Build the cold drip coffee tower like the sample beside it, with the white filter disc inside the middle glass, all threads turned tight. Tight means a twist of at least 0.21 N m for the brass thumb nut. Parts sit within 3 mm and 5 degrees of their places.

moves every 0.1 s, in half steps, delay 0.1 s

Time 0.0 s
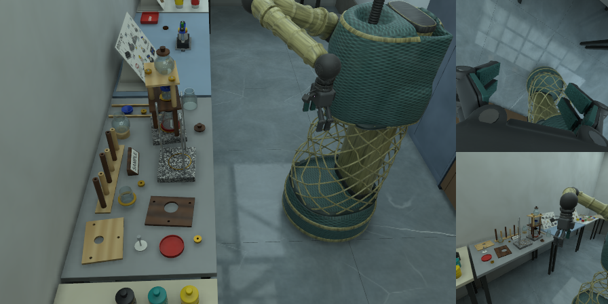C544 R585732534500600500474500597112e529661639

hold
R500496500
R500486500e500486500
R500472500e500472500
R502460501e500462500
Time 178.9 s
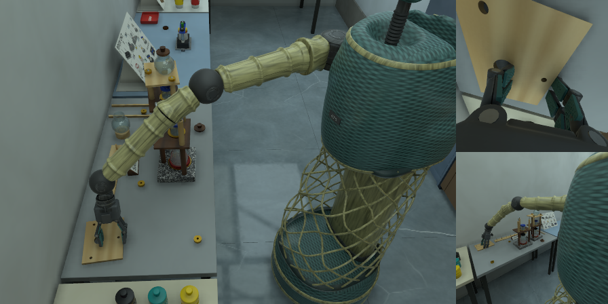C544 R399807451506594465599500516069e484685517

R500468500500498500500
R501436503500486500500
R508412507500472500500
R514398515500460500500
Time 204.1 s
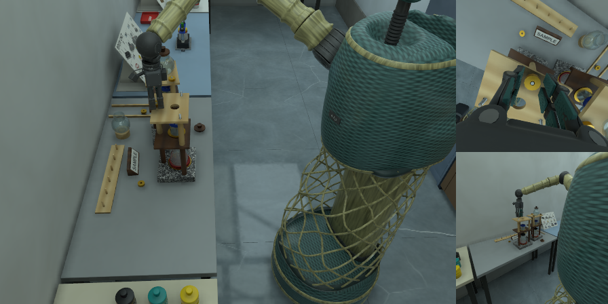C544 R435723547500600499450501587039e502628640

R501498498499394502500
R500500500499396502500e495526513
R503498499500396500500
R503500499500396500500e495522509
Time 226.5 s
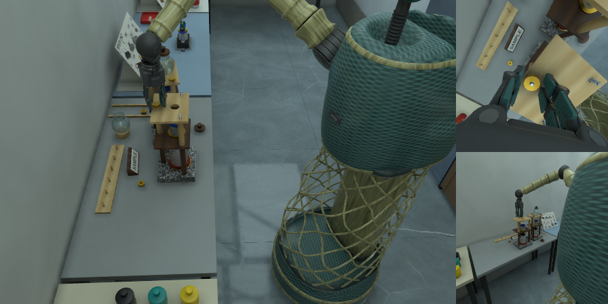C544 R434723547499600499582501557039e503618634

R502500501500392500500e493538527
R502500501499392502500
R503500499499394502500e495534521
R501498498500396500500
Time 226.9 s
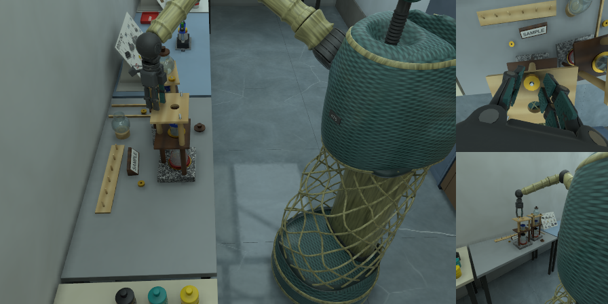C544 R435723547499600499515501599039e502625639

R503500499502396501500e495530515
R501498498499396502500
R503500499500398500500e495526513
R501500498500396500500
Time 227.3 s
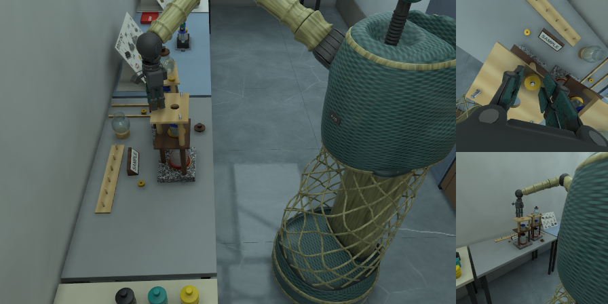C544 R435723547500600499441501581039e501631642

R501500498499396502500e496522511
R501500498499398502500
R502498501502398501500e496520507
R502500501502396501500
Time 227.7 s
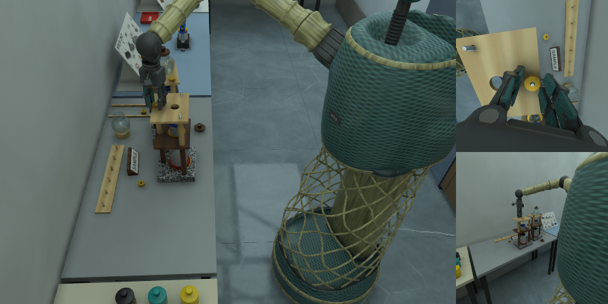C544 R435723547500600499401500517039e500636643

R501500498499398502500e497520508
R501498498499398502500
R503498499500398500500e497518508
R503500499500396500500
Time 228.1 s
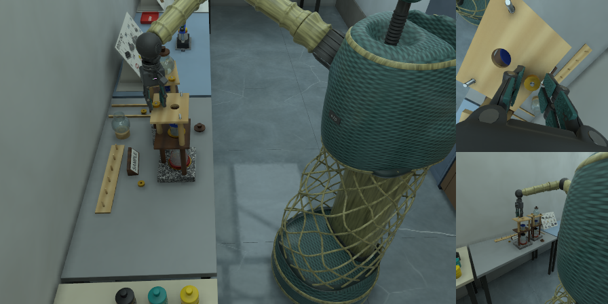C544 R435723547500600499418499443039e500640645

R501500498500396500500
R501500498500398500500e496518505
R501498498499398502500
R500500500499398502500
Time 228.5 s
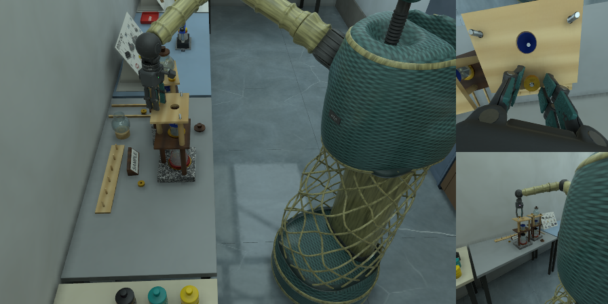C544 R435723547501600499481499402039e499643646

R503500499499396502500e499512504
R503500499502396501500
R500498500502404501500e497514503
R501498498500440500500
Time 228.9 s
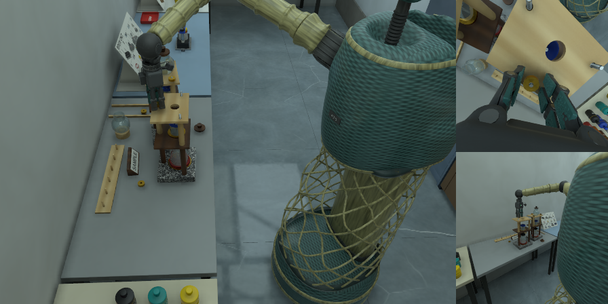C544 R435723547500600500555500417039e499645647

hold
R501498498
R501498498500500500461
hold
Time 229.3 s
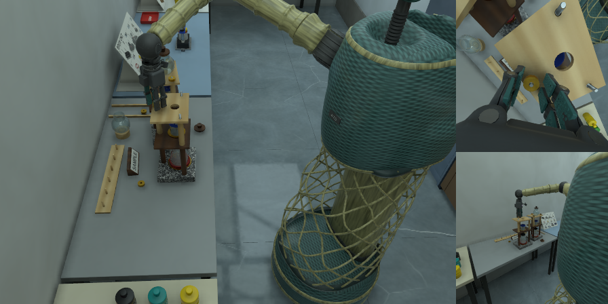C544 R435723547500600500569500427039e498646647

hold
hold
hold
hold
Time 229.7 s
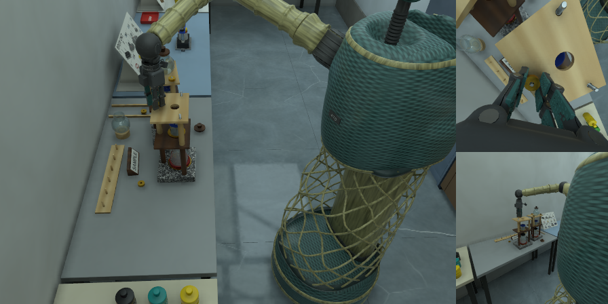C544 R435724547500600500569500427025e498646647

R503498499500544500500
R503498499500588500500
R503498499500604500500e501490496
R503498499500606500500
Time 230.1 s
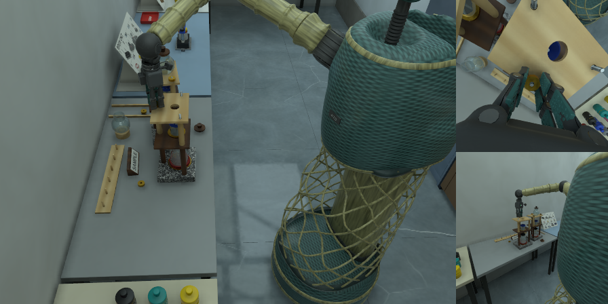C544 R435724547500600500525500403025e499644646

R501498498500606500500e501490496
R501498498501606498500
R501498498499604497500
R501498498500604500500e503488497
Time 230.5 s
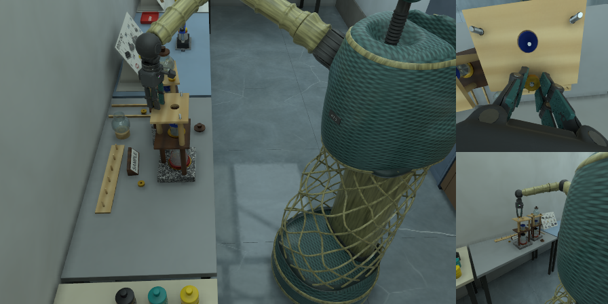C544 R435724547501600499440499420025e499640645

R503498499500604500500
R503498499500606500500
R501498498500606500500e502484494
R501498498501606498500
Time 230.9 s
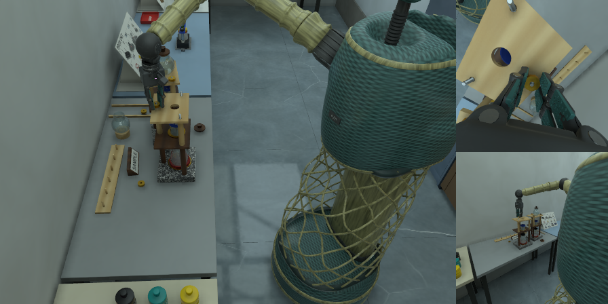C544 R435724547500600499403499477024e500637644

R501498498501606498500e501484492
R501498498501604498500
R501498498501604498500
R501498498498606499500e505480491
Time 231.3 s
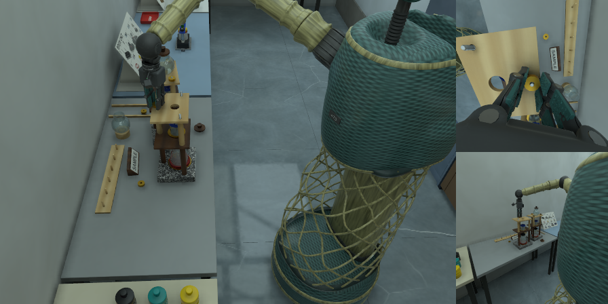C544 R435724547500600499415500553024e501633642

R501498498498606499500
R500498500499604497500e503480491
R501498498501604498500e503480491
R501498498500602500500
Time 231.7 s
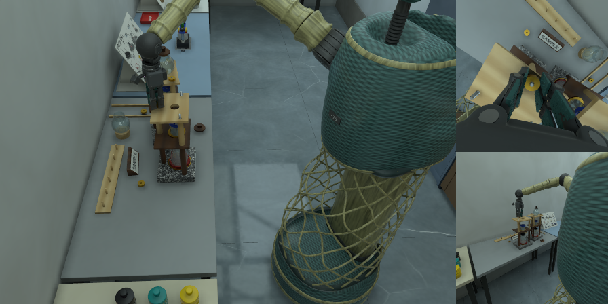C544 R435724547500600499477501597024e502628640

R501498498500584500500
R501498498500562500500e503484492
R501498498500554500500
R501498498500552500500
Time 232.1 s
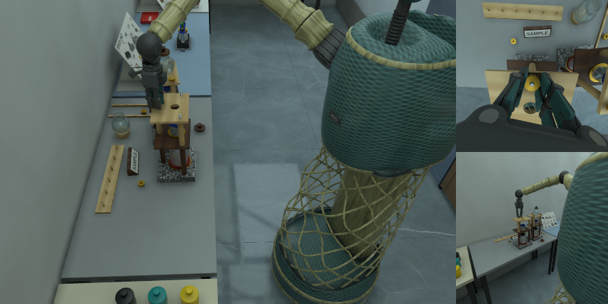C544 R435724547499600499530501595024e502624637

R501498498500550500500e504488493
R501498498498550499500
R501498498498552499500
R501498498500552500500e504480489
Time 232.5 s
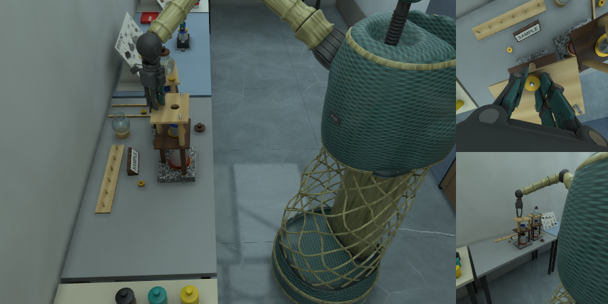C544 R435724547499600499564501577024e503620635

R501498498500550500500
R501498498500550500500e504484489
R501498498500552500500
R501498498500550500500
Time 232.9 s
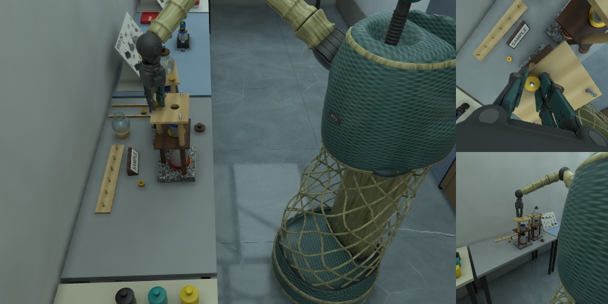C544 R435724547499600499588501548024e504617632

R501498498500538500500e503488492
R501498498500526500500
R500498500500520500500
R501498498500518500500
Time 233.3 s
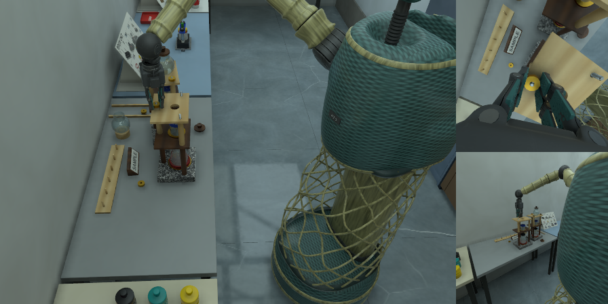C544 R435724547500600499596501528025e504615631

R501498498500494500500
hold
hold
hold
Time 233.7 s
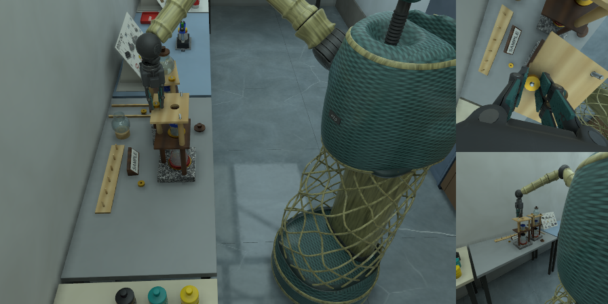C544 R435724547500600499596500529024e504614630

hold
R501498498500516500500e501498498
R501498498500532500500
R501498498500526500500
hold
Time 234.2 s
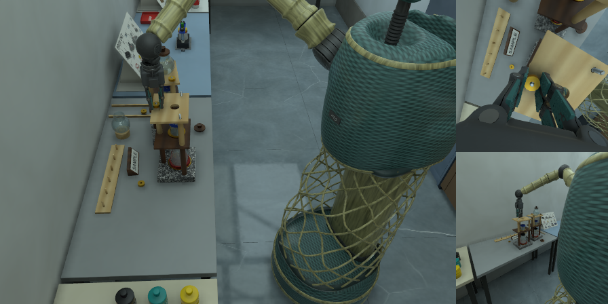C544 R435724547500600500599500517025e505613629

hold
R501498498500502500515
hold
hold
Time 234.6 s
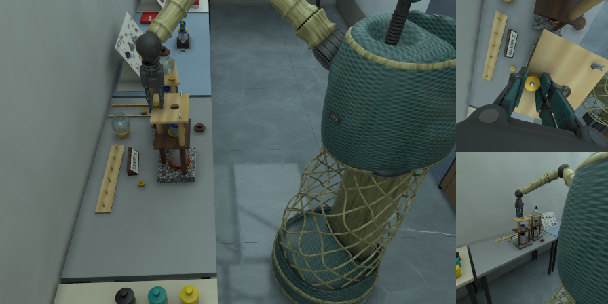C544 R435724547500600500599500515038e505613629

hold
R502500501
hold
hold
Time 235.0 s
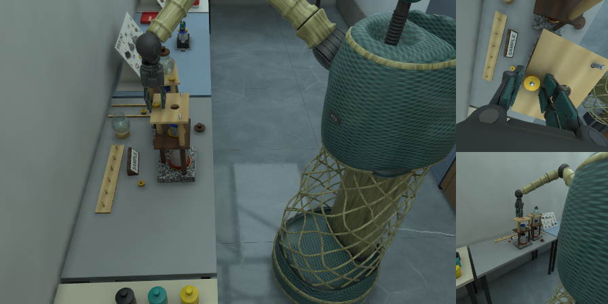C544 R435724547500600500599500515040e505613629

hold
R501470498
R499444497e516484508
R489438488e509486499
R476456477500500500507e495490477
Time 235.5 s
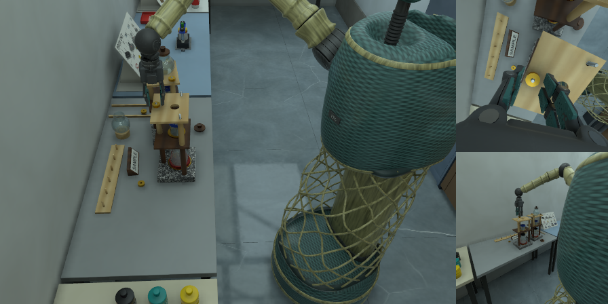C544 R434716547500600499599501515040e507610630

R450486462504502501500e473496444
R430516451508502501500e453508416
R427548454516502501500e443516396
R432570464522502503500
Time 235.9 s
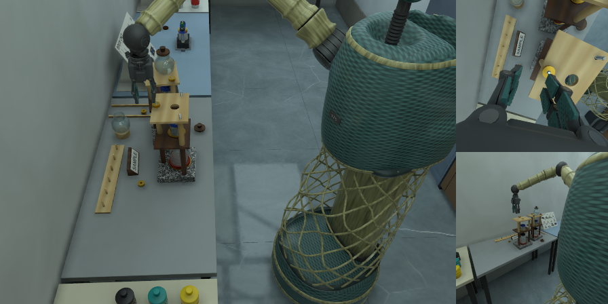C544 R422715538500600504599500514047e498612613

R446584473526502505500
R460594476528502505500e455534385
R478600478530502506500e460538389
R494604479530504506500e467540387
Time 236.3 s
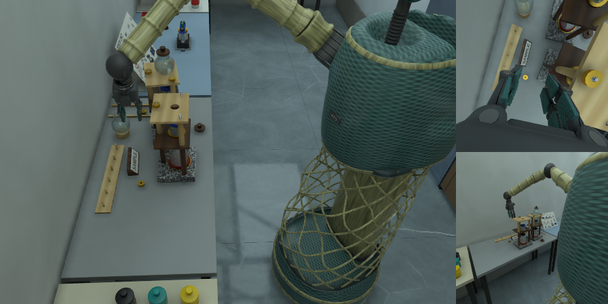C544 R412734533498597523599499512047e488619588

R505604479532504507500e472544385
R510604478532504505500e474554383
R510604478532502505500e475566382
R508604477532502505500e481576383
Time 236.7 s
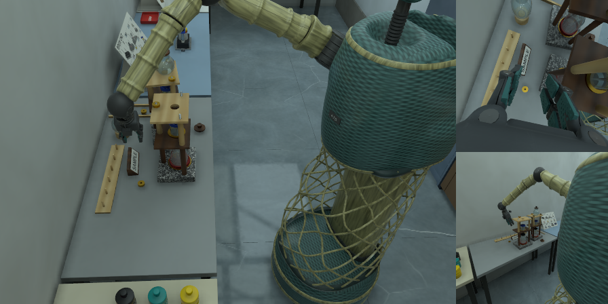C544 R412756528496589545600500509047e482631563

R508604477530502504500e486586387
R508604475528502503500e487600394
R506604477528504503500e492612406
R505600480525502502500e495616416
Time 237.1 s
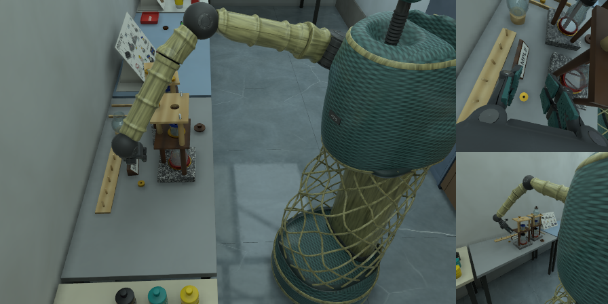C544 R414781523496575566600500506047e479652540

R505586485521502501500e502602433
R503564491515500501500e505576455
R502536494508500503500e503544480
Re503512492
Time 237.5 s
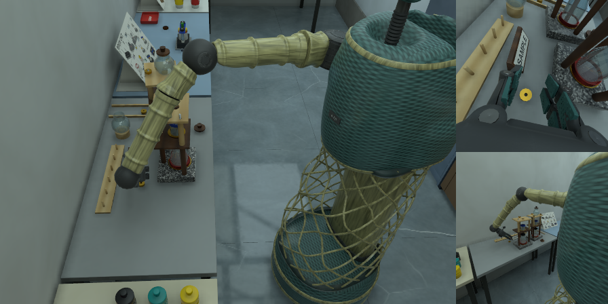C544 R414796520497567574600499505047e479670530

hold
R502498501
hold
hold
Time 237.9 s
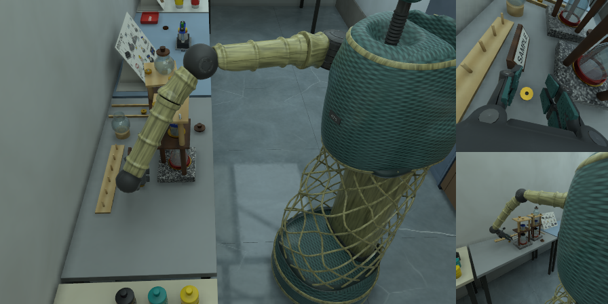C544 R414796520496567574600500505047e479669530

R499500502
hold
hold
hold
R500518500
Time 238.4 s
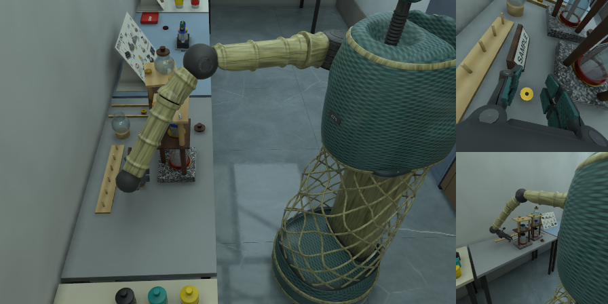C544 R414796520496567574600500505047e479669530

R500536500498500499500
R500536500
R498520499
R502508501
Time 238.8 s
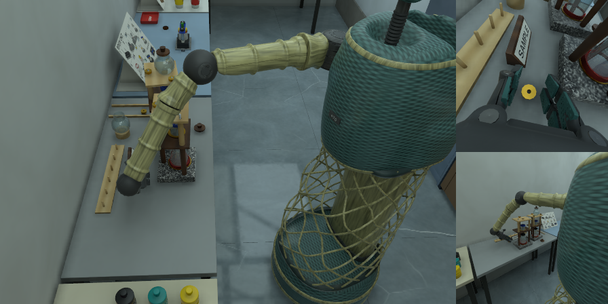C544 R414803521496567574600500505047e479675529

hold
hold
R499500497500500500468
hold
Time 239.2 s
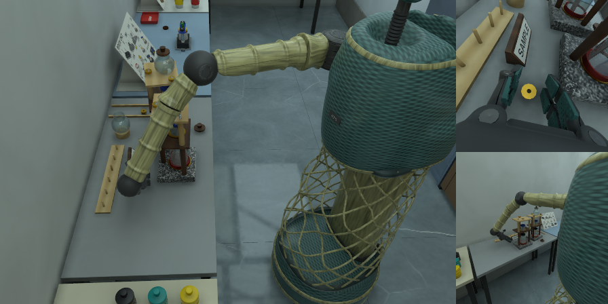C544 R414803521496567574600500505047e479675529

hold
R502498501
hold
hold
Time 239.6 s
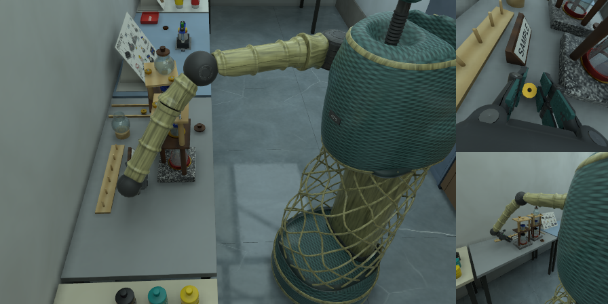C544 R414803521496567574600500505027e479675529

hold
R500486500e498490506
R500468500e499472508
R499440502e500448513
R500420506e501432515
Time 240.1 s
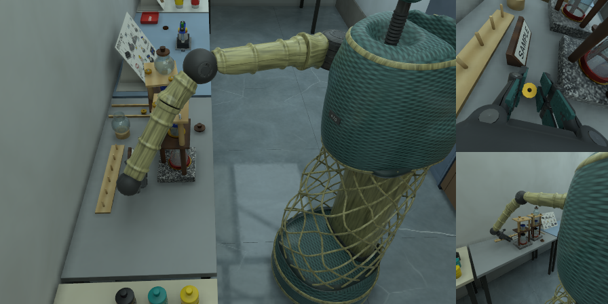C544 R414797521496567574600500505027e479669530

R498402512e502418524
R499398521e505414527
R497396527e508414532
R497396528e511416535
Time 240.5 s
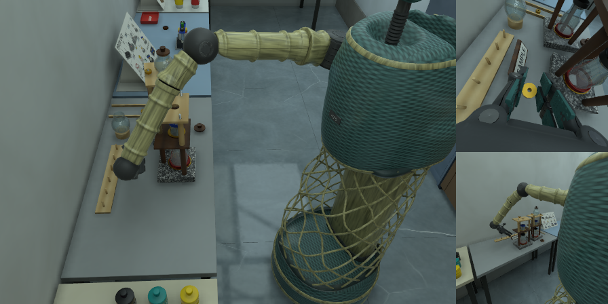C544 R413775525496568574600500505027e480650536

R499396529e513420536
R500396530e516422535
R501398528e519424536
R504398527e522426535
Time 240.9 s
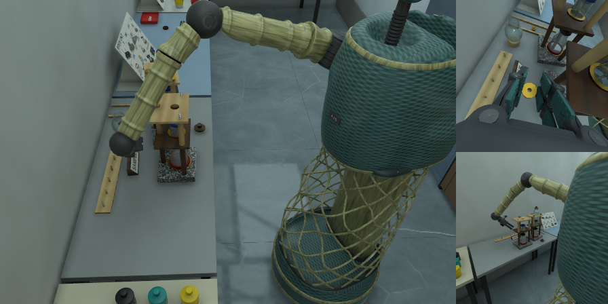C544 R413756530496568574600500505027e484632545

R509398524e524428534
R511396523e529428533
R516396522e533428532
R522396522e535428533
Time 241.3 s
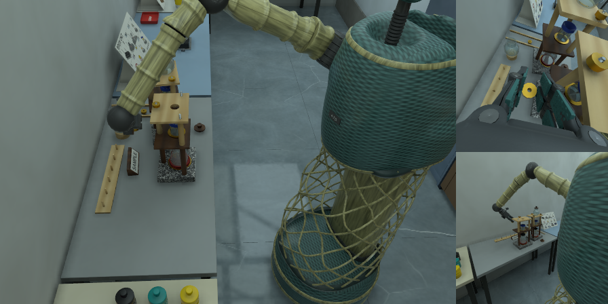C544 R415731536496568574600500505027e491616553

R531402526e538428536
R540408531e543428542
R552420539e547430548
R564434547e548432550
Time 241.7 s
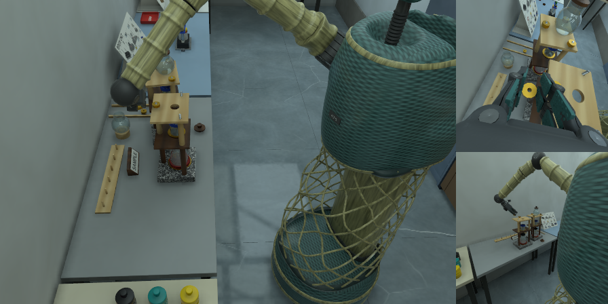C544 R422713542496568574600500505027e500600562

R575450553e549436555
R580462557503502499500e550442557
R584474558e550450557
R583484560e548456557
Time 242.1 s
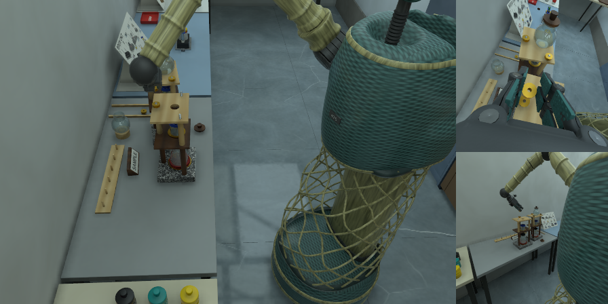C544 R439703554496567574600500506027e512586575

R580500557e542466550
R574516550e529478539
R551534536e507494522
R528542518e490508505
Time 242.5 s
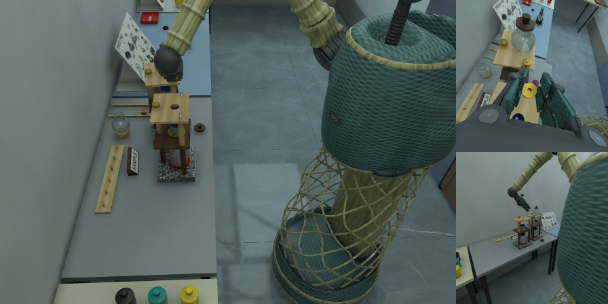C544 R455704565496567574600500505027e518581583

R509530505
R502512501
hold
hold
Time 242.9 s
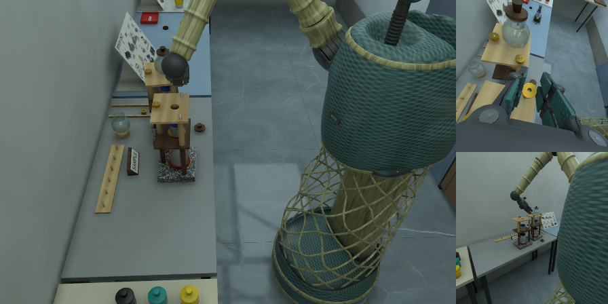C544 R457709567497567574600500505027e516583583

hold
hold
R499500497
hold
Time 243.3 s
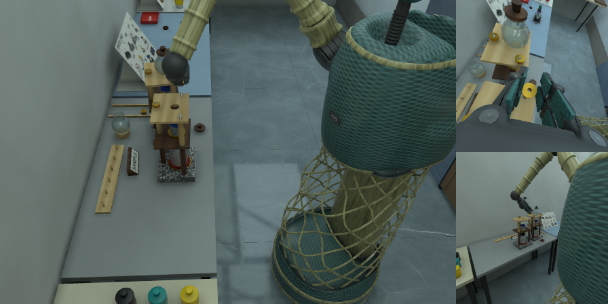C544 R457709567497567574600500505027e516583583

hold
hold
R503516499
R503532497
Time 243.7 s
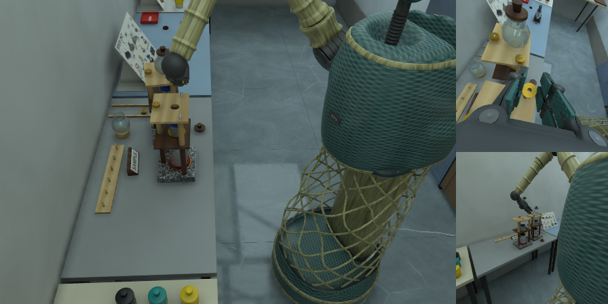C544 R457710567497567574600500505027e516583582

R501532498e482516492
R499524497e485512499
R500520500e488510498
R502516501e491508495
